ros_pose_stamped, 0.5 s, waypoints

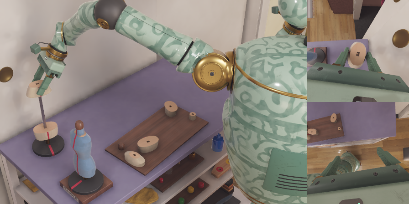R 412 19 323, 21 32 -92, 84 -54 0, 110. L 207 804 266, -32 48 -82, 83 56 0, 52. Base. Camera -1026 291 1173, 79 8 -60, 10 -99 0
right_pose: {position: {x: 0.4116, y: 0.0188, z: 0.3232}, orientation: {x: -0.860, y: -0.470, z: -0.174, w: 0.093}}
right_gripper: {position: 0.1100}
left_pose: {position: {x: 0.2067, y: 0.8035, z: 0.2664}, orientation: {x: -0.449, y: -0.841, z: -0.141, w: 0.266}}
left_gripper: {position: 0.0523}
base: {forward: 0.0000, left: 0.0000, turn_left: 0.000}

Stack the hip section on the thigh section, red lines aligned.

right_pose: {position: {x: 0.4115, y: 0.0185, z: 0.3232}, orientation: {x: -0.860, y: -0.470, z: -0.175, w: 0.094}}
left_pose: {position: {x: 0.2101, y: 0.8019, z: 0.1678}, orientation: {x: -0.449, y: -0.841, z: -0.142, w: 0.265}}
left_gripper: {position: 0.0430}
